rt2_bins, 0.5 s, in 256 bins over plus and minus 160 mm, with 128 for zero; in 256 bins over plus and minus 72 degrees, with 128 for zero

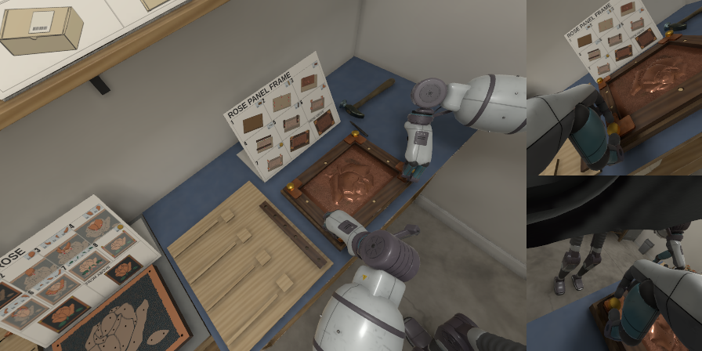R 528 -215 846, -2 6 -100, -65 76 6, 13, tips 24 35 133, 26 81 135, 9 55 93. L 486 111 846, 5 -1 -100, -99 -12 -5, 13, tips 24 -35 134, 26 -81 135, 9 -54 93. Base. Camera 341 328 1607, 52 -16 -84, -52 -84 -16

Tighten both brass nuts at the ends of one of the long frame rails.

0 130 127 128 128 128 54 255 129 133 126 129 126 126 128 127 125 130 127 127 128 128 54 255 129 125 126 129 131 126 128 128 125 128 128 128
